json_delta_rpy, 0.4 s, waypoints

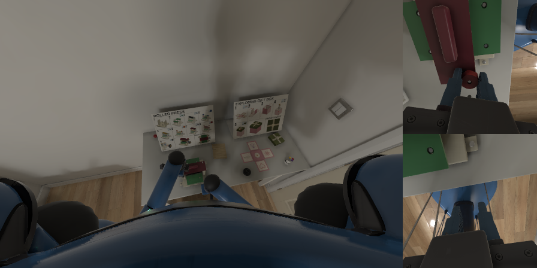R 229 -61 93, 0 0 -100, 14 -99 0, 28. L 340 96 127, 0 0 -100, -99 16 0, 27. Base. Camera 99 -4 941, 53 -3 -85, -6 -100 0

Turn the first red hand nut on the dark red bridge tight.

{"right": {"position": {"x": -0.1, "y": -0.1, "z": 0.0}}, "left": {"position": {"x": 0.1, "y": 0.0, "z": 1.8}, "rotation": {"roll": 0.0, "pitch": 0.1, "yaw": -51.2}, "grip": 0.00}}
